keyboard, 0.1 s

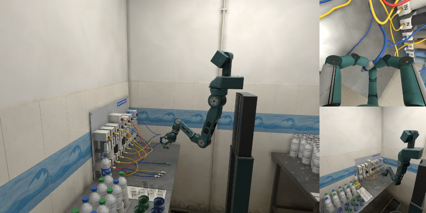R 33 667 1627, -61 74 26, -18 -46 87, 12, tips 0 -19 136, 10 6 135, -10 6 136. Base. Camera 849, 0 20 98, 100 -1 0

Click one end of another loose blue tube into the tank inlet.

> d4 r24 s1 i3 q3 j5 x12
